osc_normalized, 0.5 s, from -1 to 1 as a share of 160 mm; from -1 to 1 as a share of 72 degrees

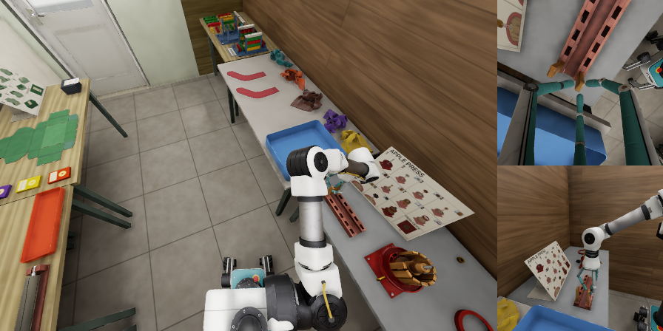R 520 -495 130, 0 0 -100, -34 94 0, 28, tips 0 -21 199, 17 10 199, -18 10 199. Base. Camera 119 -9 1047, 52 -1 -85, -3 -100 0

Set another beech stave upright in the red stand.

[-0.002, 0.000, -0.113, -0.001, 0.005, 0.001, 0.68, 0.000, 0.000, 0.000, 0.000, 0.000, 0.000, 0.000, 0.000, 0.000, 0.000, 0.000, 0.000]
